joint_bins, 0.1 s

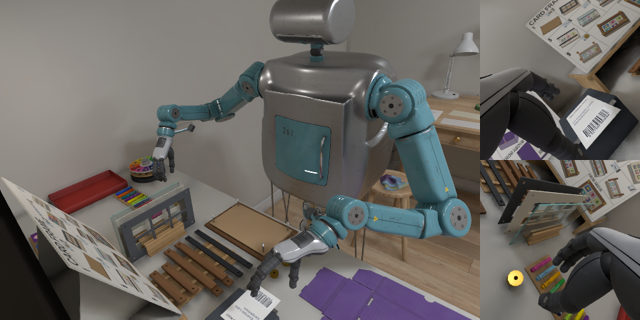R joints -17 53 28 120 70 -71 -16, 371 -415 947, -1 -1 -100, 91 43 -1, 45, tips 16 16 125, 24 77 125, 6 76 125. L joints 7 32 -17 125 11 -51 23, 496 198 948, 46 -12 -88, -85 23 -48, 96, tips 15 12 123, 21 -106 124, 4 -106 125. Torso joints 344. Base. Camera 849 511 1496, -60 -66 -46, -71 70 -8

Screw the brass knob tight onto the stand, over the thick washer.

131 127 118 123 127 133 120 122 128 128 128 128 128 128 128 128 128 128 128 128 128 128 128 128 255 128 128 128 128 128 128 128 128 128 128 128 128 128
